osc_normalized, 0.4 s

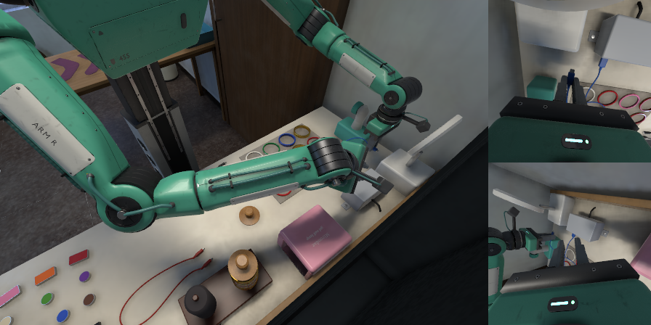R 585 230 998, 22 71 -67, 27 -70 -66, 21. L 547 450 896, 1 0 -100, -19 -98 0, 11. Base. Camera 634 -213 1479, -47 42 -78, 70 71 -5

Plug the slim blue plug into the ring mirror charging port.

[0.002, 0.002, -0.001, 0.000, 0.000, 0.000, 0.62, 0.100, 0.217, -0.224, -0.009, -0.024, 0.014, 1.00, 0.000, 0.000, 0.000]
